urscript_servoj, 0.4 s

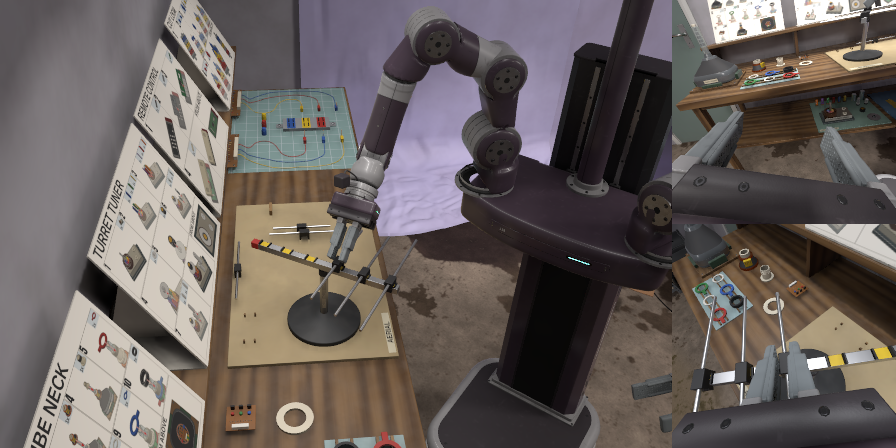R joints 44 4 46 117 113 43 17, 409 -332 210, 75 15 -64, 19 -98 0, 15. L joints 68 62 19 110 -112 -73 148, 314 294 113, 67 -71 -22, -73 -59 -35, 94. Torso joints 708. Base. Camera 1255 293 1075, -64 -48 -60, -60 80 1
servoj([0.7734, 0.0615, 0.7982, 2.0348, 1.9689, 0.7516, 0.2944]) # right
rq_move(215) # right
servoj([1.1955, 1.0856, 0.3379, 1.9224, -1.9560, -1.2704, 2.5767]) # left
rq_move(0) # left
set_torso([0.708])
set_base([0.000, 0.000, 0.0000])

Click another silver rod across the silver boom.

servoj([0.7741, 0.0821, 0.8305, 2.0111, 1.9971, 0.7631, 0.2548]) # right
rq_move(255) # right
servoj([1.1943, 1.0852, 0.3381, 1.9229, -1.9546, -1.2702, 2.5764]) # left
set_base([0.000, 0.000, 0.0003])
